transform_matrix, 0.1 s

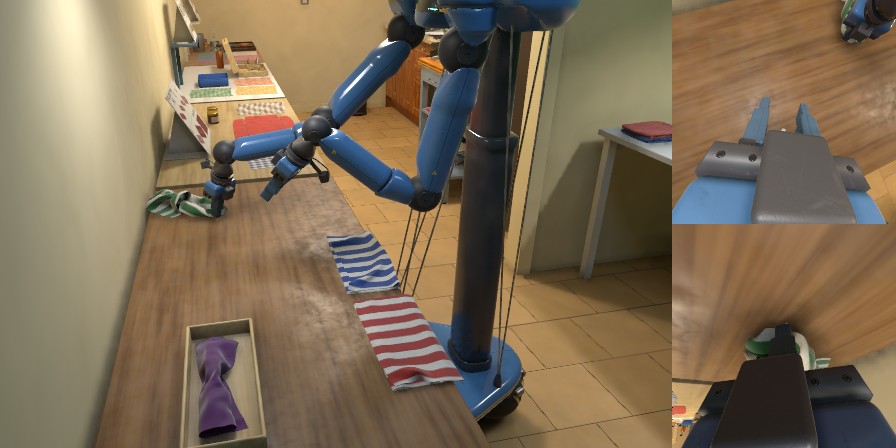R 700 -219 817, 22 -22 -95, 71 71 0, 0. L 540 83 990, 53 -31 -79, -50 -87 0, 40. Base. Camera 629 1485 1540, -17 -89 -42, -98 19 -2
right matrix: -0.672 0.705 0.225 0.700 0.670 0.709 -0.219 -0.219 -0.314 0.003 -0.950 0.817; gripper: 0.000
left matrix: 0.684 -0.497 0.534 0.540 -0.392 -0.868 -0.306 0.083 0.616 0.000 -0.788 0.990; gripper: 0.040
base: 0.000 0.000 0.000

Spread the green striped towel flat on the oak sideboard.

right matrix: -0.673 0.705 0.221 0.695 0.671 0.709 -0.218 -0.204 -0.311 0.002 -0.951 0.815
left matrix: 0.684 -0.497 0.534 0.540 -0.391 -0.868 -0.306 0.083 0.616 0.000 -0.788 0.990
